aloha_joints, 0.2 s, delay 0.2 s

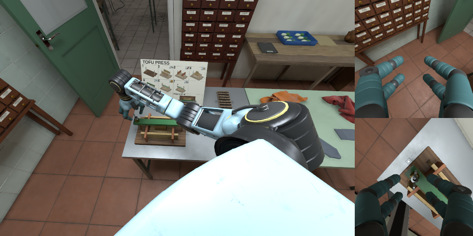R joints 40 10 -27 70 23 -99 111, 570 -164 192, 8 0 -100, 1 -100 0, 44, tips 18 -30 131, 19 30 131, -19 30 131, -19 -29 131. L joints -10 43 32 127 44 -76 103, 490 451 399, 78 11 -62, 14 -99 0, 34, tips 19 25 131, 19 -25 131, -19 -25 131, -19 25 131. Torso joints 869. Base. Head -42 55. Camera 107 -46 758, 42 -38 -82, -67 -74 0
[-0.180, 0.759, 0.559, 2.217, 0.762, -1.322, 1.800, 0.30, 0.019, 0.025, 0.131, 0.019, -0.025, 0.131, -0.019, -0.025, 0.131, -0.019, 0.025, 0.131, 0.703, 0.167, -0.472, 1.230, 0.405, -1.731, 1.941, 0.39, 0.018, -0.030, 0.131, 0.019, 0.030, 0.131, -0.019, 0.030, 0.131, -0.019, -0.029, 0.131, 0.869, 0.000, 0.000, 0.000, -0.737, 0.965]

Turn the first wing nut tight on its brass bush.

[-0.178, 0.760, 0.557, 2.215, 0.762, -1.322, 1.801, 0.30, 0.019, 0.025, 0.131, 0.019, -0.026, 0.131, -0.019, -0.026, 0.131, -0.019, 0.026, 0.131, 0.423, 0.417, -0.437, 1.637, 0.678, -1.402, 1.306, 0.41, 0.018, -0.031, 0.131, 0.019, 0.031, 0.131, -0.019, 0.031, 0.131, -0.019, -0.031, 0.131, 0.869, 0.000, 0.000, 0.000, -0.736, 0.965]
